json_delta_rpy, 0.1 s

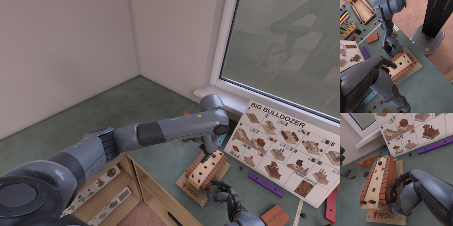R 451 -10 48, 18 85 -49, 84 -40 -37, 29, tips 17 15 123, 26 78 125, 6 44 75, -13 40 67. L 524 92 184, 17 53 -83, 25 79 56, 70, tips 17 12 122, 29 -105 124, 6 -44 77, -13 -40 68. Base. Head 24 42. Camera 126 34 728, 68 30 -67, 41 -91 0

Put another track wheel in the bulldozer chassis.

{"right": {"position": {"x": -0.6, "y": -2.4, "z": 0.5}, "grip": 0.35, "thumb": {"thumb_x": 0.0, "thumb_y": -2.3, "thumb_z": -0.1}, "index": {"index_x": -0.1, "index_y": 1.6, "index_z": 0.0}}, "left": {"position": {"x": 1.7, "y": 1.2, "z": -1.1}, "rotation": {"roll": -0.5, "pitch": -0.2, "yaw": 0.0}, "grip": 0.67, "thumb": {"thumb_x": -0.1, "thumb_y": -3.7, "thumb_z": 0.5}, "index": {"index_x": -0.7, "index_y": 6.1, "index_z": 0.5}}}
